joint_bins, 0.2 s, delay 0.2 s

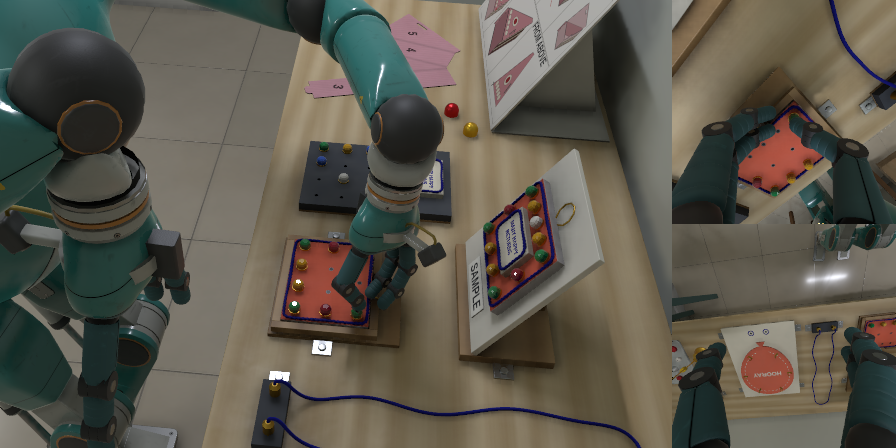R joints -44 107 99 107 114 -111 -57, 356 -414 265, 0 0 -100, 0 100 0, 126, tips 0 -75 146, 12 74 147, -12 74 147. L joints 111 18 -68 65 -90 88 -63, 511 -120 42, -10 -13 -99, -67 -73 16, 14, tips 0 14 142, 12 -17 146, -12 -17 147. Torso joints 386. Base. Camera 544 -755 744, -9 73 -68, 99 15 3

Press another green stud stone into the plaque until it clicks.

129 127 129 130 129 127 130 255 128 128 128 128 128 128 128 128 128 140 131 125 141 125 140 142 43 128 129 129 128 128 128 128 128 128 128 128 128 128
